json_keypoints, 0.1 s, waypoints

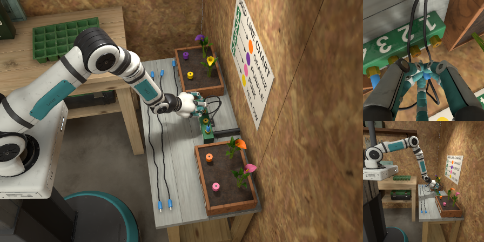R 636 380 111, 67 37 -64, 56 32 77, 15, tips 0 -11 145, 9 -2 144, 13 11 145, -14 11 146, -9 -2 144. Base. Camera 573 -483 1342, -1 54 -84, 100 0 -2
{"arm": {"points": [555.3, 335.6, 187.8, 626.3, 374.2, 97.5, 645.6, 385.1, 124.0], "thumb": [0.0, -11.0, 144.7], "index": [8.9, -2.1, 144.3], "middle": [13.3, 11.0, 145.4], "ring": [-13.8, 10.9, 145.7], "little": [-9.1, -2.1, 144.1]}, "base": [0.0, 0.0, 0.000]}

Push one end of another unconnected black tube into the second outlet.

{"arm": {"points": [554.7, 340.4, 180.6, 627.3, 376.3, 91.5, 638.9, 383.5, 106.1], "thumb": [0.0, -8.8, 143.5], "index": [4.9, -2.1, 142.2], "middle": [6.3, 8.9, 142.6], "ring": [-5.7, 7.8, 142.5], "little": [-5.9, -2.0, 142.7]}, "base": [0.5, 0.1, 0.000]}
